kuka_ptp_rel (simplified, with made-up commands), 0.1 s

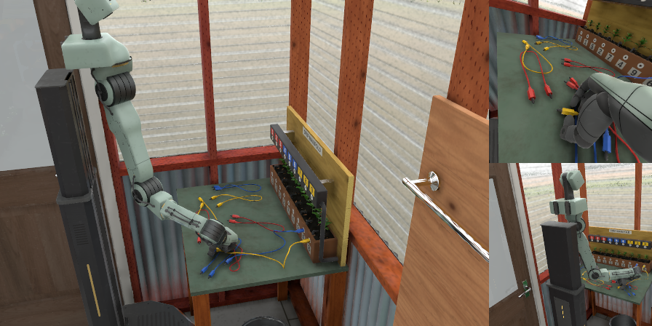R joints 50 9 80 38 -106 -79, 392 -182 0, -23 26 -94, 75 66 0, 12, tips 22 34 129, 24 78 131, 8 52 89, -13 48 79. Torso joints 785. Base. Camera 235 -1622 1121, 17 88 -45, 98 -20 -2

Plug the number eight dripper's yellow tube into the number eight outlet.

PTP_REL {A1 -0.03, A2 0.05, A3 -0.25, A4 -0.02, A5 0.17, A6 -0.10}
